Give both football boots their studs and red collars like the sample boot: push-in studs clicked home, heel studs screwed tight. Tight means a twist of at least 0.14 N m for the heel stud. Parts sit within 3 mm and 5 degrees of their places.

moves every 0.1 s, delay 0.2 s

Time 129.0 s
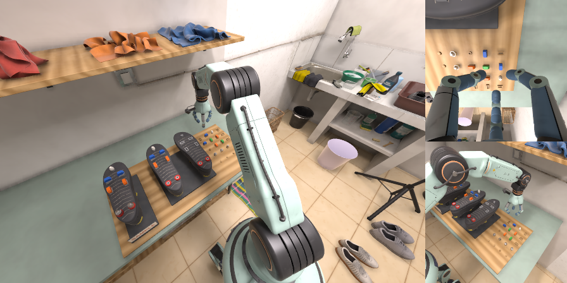C548 R491641416500600499489501599042t500471646i525515647m474515646e514549337

R519545523501499500500
R511541514
R504532506
R501521502
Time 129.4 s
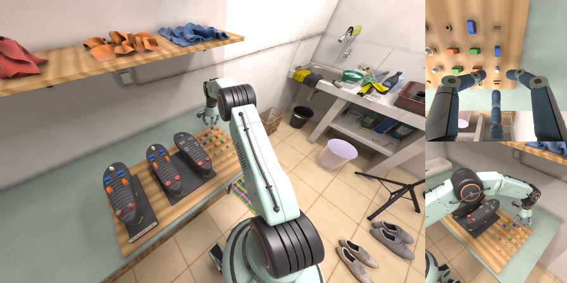C548 R501659426500600499488501599042t500471646i525515647m474515646e518565347

R500512500
R500505500
hold
hold
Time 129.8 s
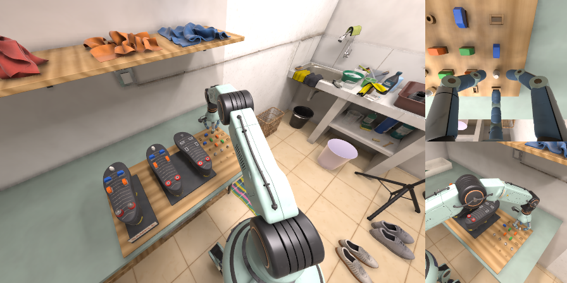C548 R501665427500600500488500599042t500471646i525515647m474515646e517569348

hold
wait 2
R499508499t500505500i495497499m504498500
R499515499
R499516499t500505500i495497500m504498500
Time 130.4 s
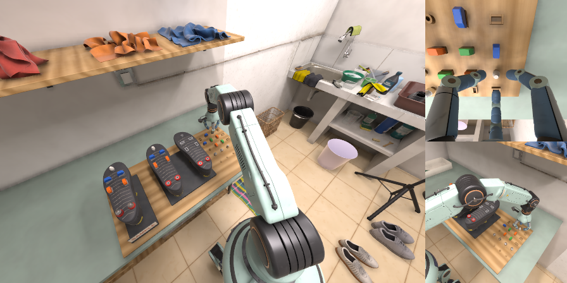C548 R501666427500600500488500599041t500472646i524514647m475515646e517569349

R500512500t500505500i496497500m504497500
Rt500505500i496498500m504497500
R500501500t500505500i496497500m504497500
Rt500505500i496498500m504498500
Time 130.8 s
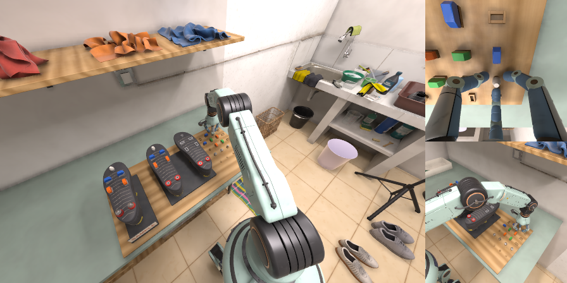C548 R501672426500600500488500599028t500479646i519511647m480511646e517572349

Rt500505500i496498500m504498500
Rt500505500i495498500m504498500
Rt500505500i496497500m504498500
Rt500505500i496497500m504498500
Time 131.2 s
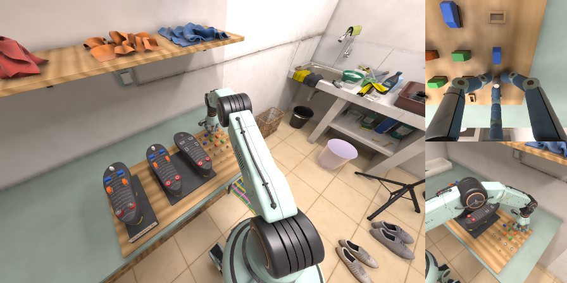C548 R501672426500600500488500599017t500485646i514508647m484509647e517572349

Rt500499500i499499500m504497500
R500498500t500503498i495497497m504498498
R500496500t500508495i489494493m510494494
R500492500t500513494i485492491m514493491
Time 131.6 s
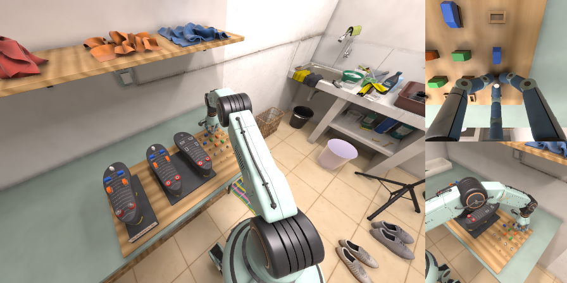C548 R501671426500600500488500599013t500486647i513507647m487507647e517571349

R500488500t500510496i489494494m511494494
R500482499t500509496i489494494
R499476498
R496464496
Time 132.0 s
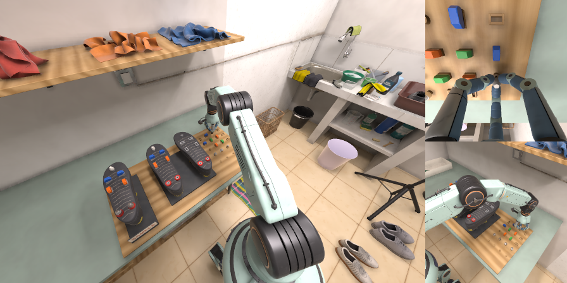C548 R501666426500600500488500599011t500488646i512507646m487507646e517568348

R492455491
R484451484i488493493m511493493
R476451476t500510495i487493493m512493493
R468458469t500511494i486492492m514492492
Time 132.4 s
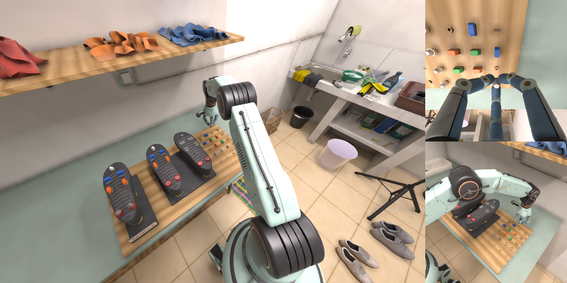C548 R497647422500600501488499599011t500488646i512507646m487507646e516556342

R463467463t500512494i484491491m515491491
R460477459
R457484457t500512494
R458491458
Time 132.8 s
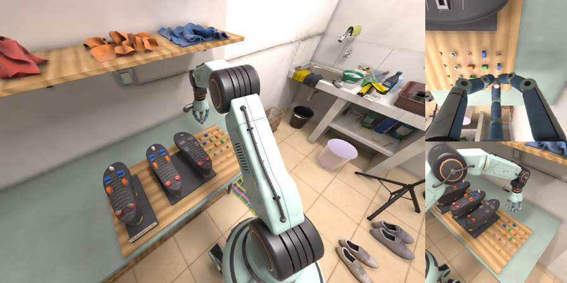C548 R481632407500600501488499599010t500488646i511507646m487507646e511541329

R461496461
R468500467
R476502475
R486504486
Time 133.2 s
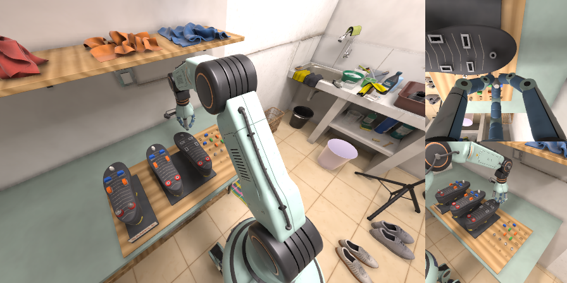C548 R464630390500600501488499599010t500488646i511507646m487507646e505535320

R493505494
hold
hold
R500500500
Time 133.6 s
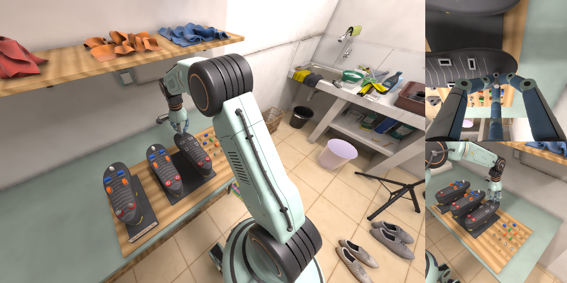C548 R459631386500600500488500599010t500488646i511507646m487507646e503535318

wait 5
R500500499
R500501499
R500503499
R500505499
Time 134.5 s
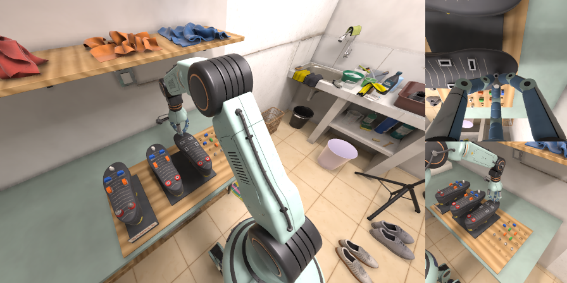C548 R459632386500600500488500599010t500488646i511507646m487507646e503535318

R500505500
R500505500
R500505500
R500505500
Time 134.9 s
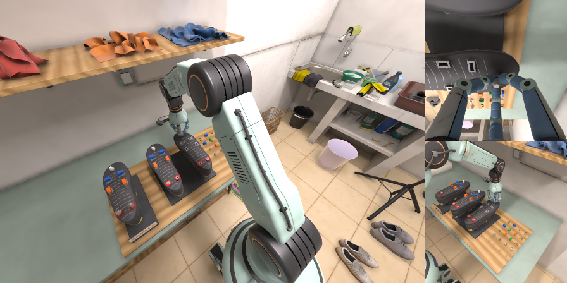C548 R459634385500600500488500599010t500488646i511507646m487507646e502535319

R500506500
R500506500
R500505500
R500508500
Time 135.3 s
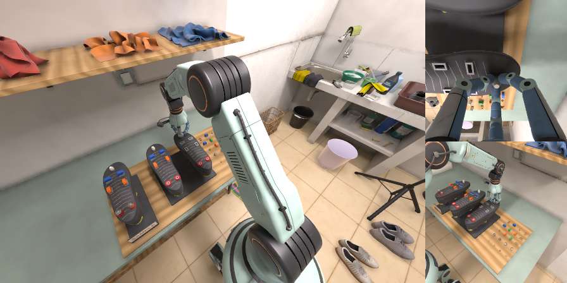C548 R459636386500600500488500599010t500488646i511507646m487507646e502536319

R500510500
R500511500
R500512500
R500500501
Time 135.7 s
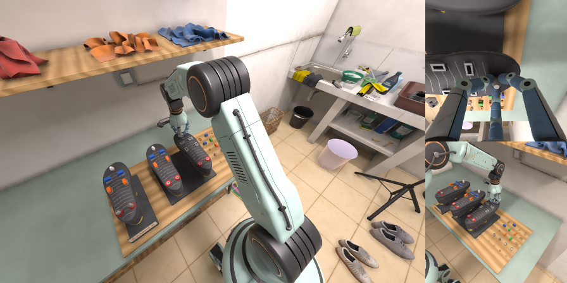C548 R459636386499600501488499599010t500489646i511506646m488507646e502536320

R500500501
hold
hold
hold
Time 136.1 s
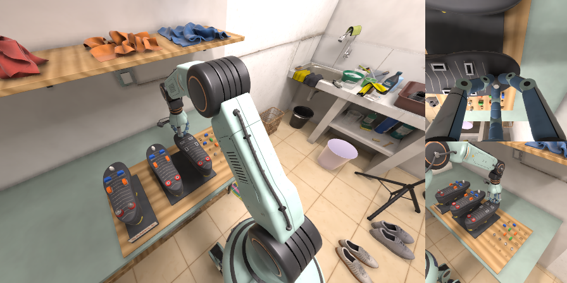C548 R459636386500600500488500599010t500488646i511506646m487507646e502536320

hold
R501500500
R501498500
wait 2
R500498500t500509496i488493493m512494494
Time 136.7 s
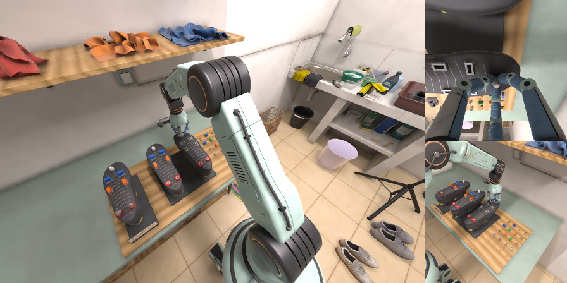C548 R459636386500600500488500599010t500488646i511506646m487507646e502536319

R500497500t500503499i496498498m504498498
Rt500499500i501501500m499500500
R501497500t500497500i503502500m497501500
R500495500t500495499i504502499m496502499
R500494500t500484499i513508499m487508500
R500491500t500486500i512507500m490506500
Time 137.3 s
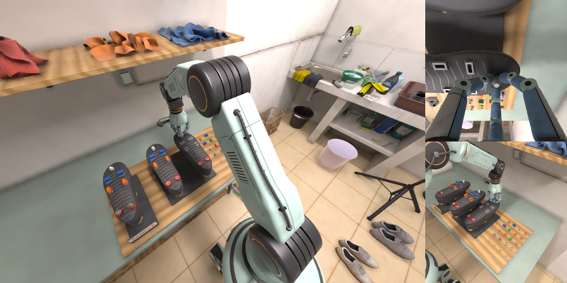C548 R459635386500600500488500599015t500485647i514508647m485508646e502535319

R501487501i508505501
R507487507
R514491514
R522496523
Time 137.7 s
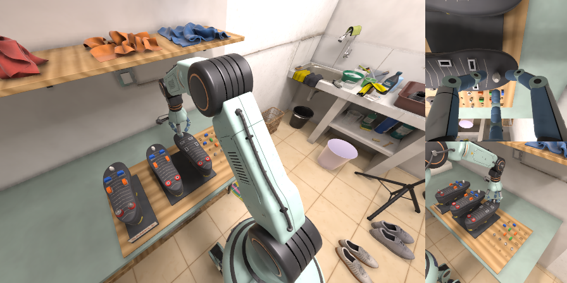C548 R460630386500600500488500599041t500471646i525514647m475514646e504534318

R528501531
R533506536
R535512538
R533519536
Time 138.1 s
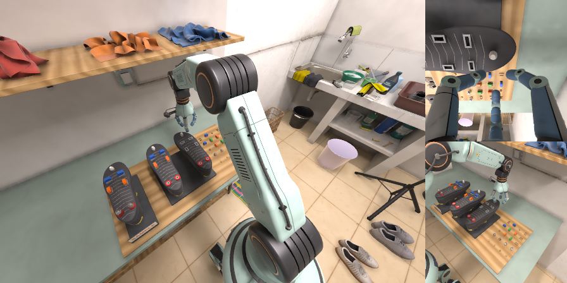C548 R471629397500600500488500599042t500471647i525515647m475514646e508538325

R531526534
R527534529
R522541524
R515545516
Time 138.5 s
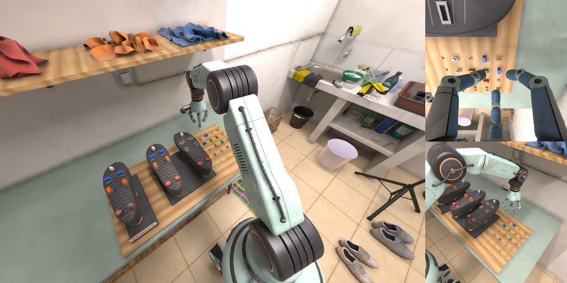C548 R485638413500600499488501599042t500471647i525515647m475514646e512549336

R510545510501501500500
R505539506
R503530503
R501518501
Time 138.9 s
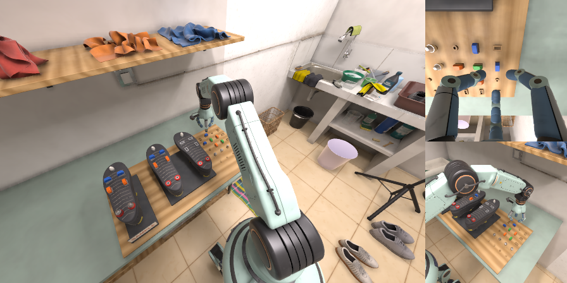C548 R492658419500600499489501599042t500471647i525515647m475514646e513560343

R500510500
hold
hold
R500500500
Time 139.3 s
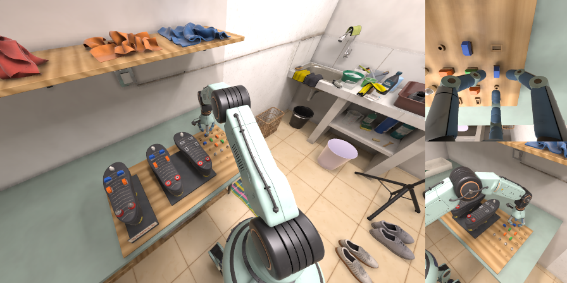C548 R492665420500600500489500599042t500471647i525515647m475514646e513563345

hold
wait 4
R500507500t500512500i489493499m509495500
R499514500499500499500
R499515500t500512500i489493500m510495501
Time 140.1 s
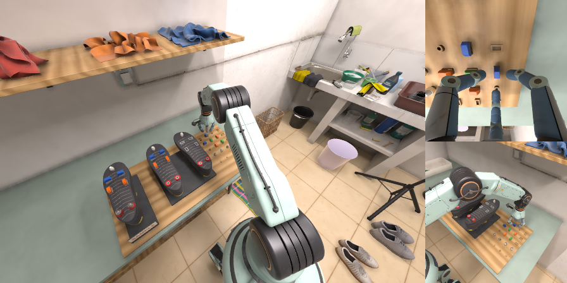C548 R492665420500600500489500599041t500471647i525514647m475514646e513564345

R500512500t500505500i495497500m506497500
R500506500t500504500i496498500m504498500
Rt500502499i496498498m503498498
Rt500508496i489494494m510494495
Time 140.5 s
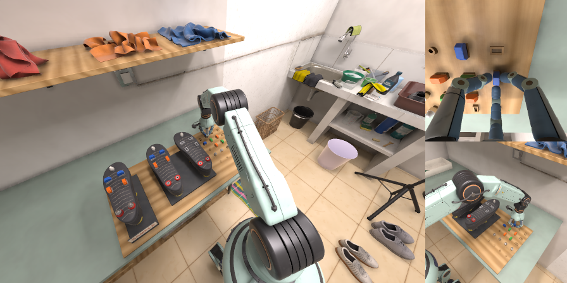C548 R492671420501600499489501599016t500484647i514508647m485509647e512567346

Rt500512494i484491490m515492491
Rt500513493i483490489m516491490
Ri483490489
Ri483489489
